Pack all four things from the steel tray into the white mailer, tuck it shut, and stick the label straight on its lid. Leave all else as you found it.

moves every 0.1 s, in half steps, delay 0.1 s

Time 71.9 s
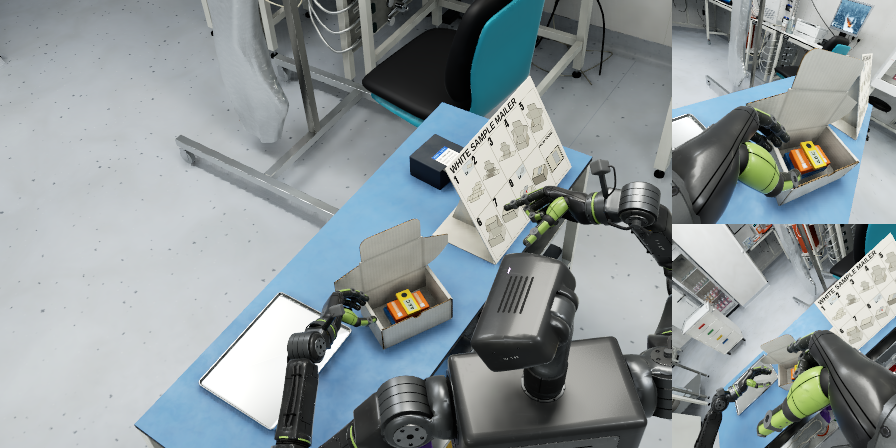C547 R557783506413543476484521596072t515488623i515606624m506544574r490540566l479539560e644822492 L480863520576557531535504406040t515480624i521425625m504425625r487425622l472423609e443853408

hold
L502500500500498500500
hold
hold
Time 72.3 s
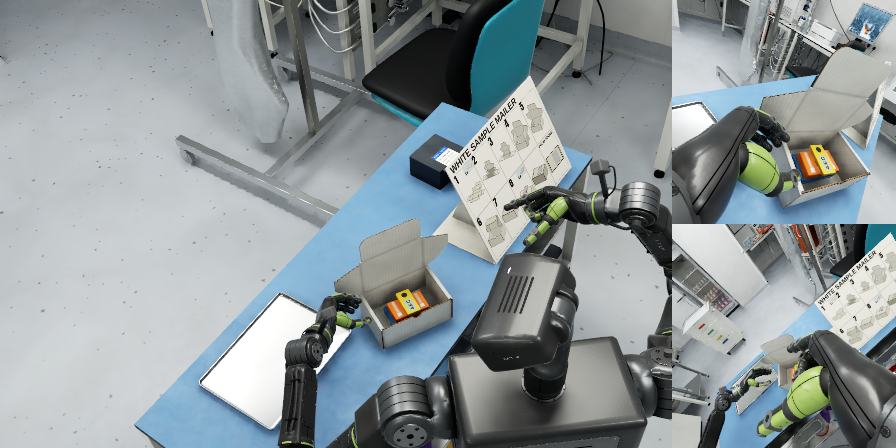C547 R557783506413543477484521596072t515488623i515606624m506544574r490540566l479539560e644822492 L477866521577553535541500409040t515480624i521425625m504425625r487425622l472423609e445856407

R502498496
R499498494494500505500
R497496490487498511500e505508493
R495494486480496518500e505512492
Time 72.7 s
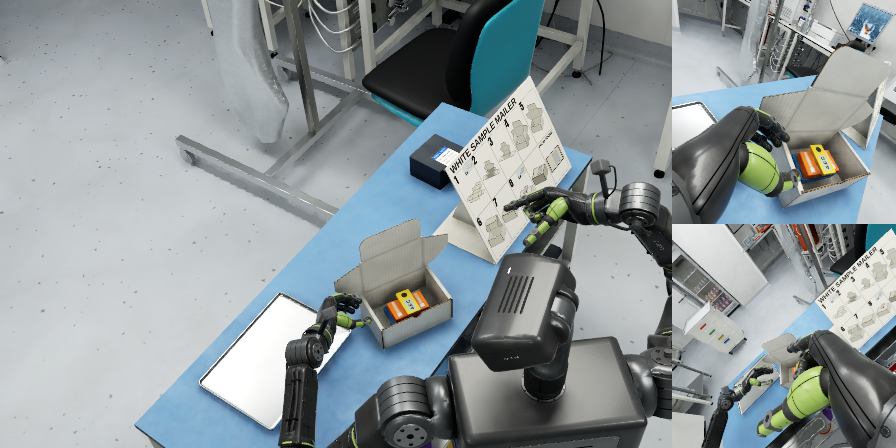C547 R557783506412541476484522596072t515488623i515606624m506544574r490540566l479539560e644823492 L477866521577553535541500409040t515480624i521425625m504425625r487425622l472423609e446856407

R494490482472496523500e507518489
R492486479464494529500e507522487
R494482476455494536500e510528481
R498478476443494539500e512532479
